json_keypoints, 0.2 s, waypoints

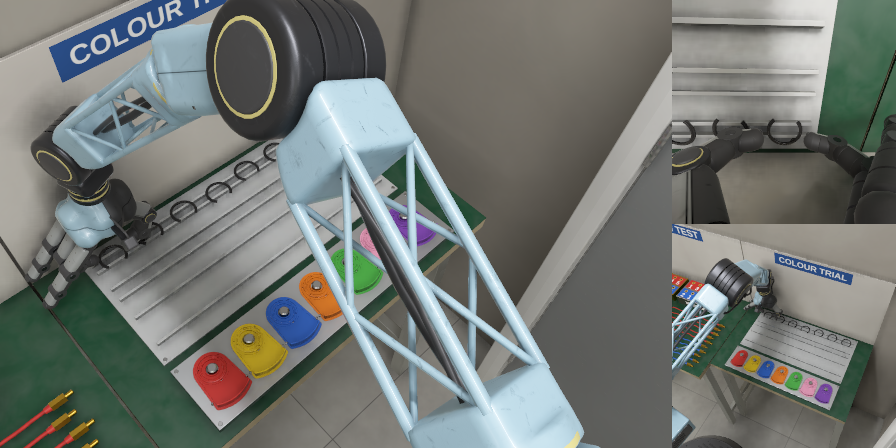R 859 96 16, 5 3 -100, -10 99 2, 48, tips 0 -36 158, 30 124 157, 0 34 160, -30 123 159. Camera 187 172 951, 44 -38 -81, -58 -81 6
{"arm": {"points": [853.4, 92.4, 135.6, 862.7, 62.1, 15.0, 855.9, 129.3, 16.6], "thumb": [0.0, -36.4, 157.7], "index": [30.3, 124.4, 157.2], "middle": [0.0, 34.5, 159.8], "ring": [-30.3, 123.1, 158.5]}}

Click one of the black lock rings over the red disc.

{"arm": {"points": [853.5, 92.5, 131.4, 862.8, 62.1, 10.8, 856.0, 129.5, 12.4], "thumb": [0.0, -35.9, 157.8], "index": [30.3, 125.2, 156.7], "middle": [0.0, 34.6, 159.6], "ring": [-30.3, 125.5, 156.1]}}
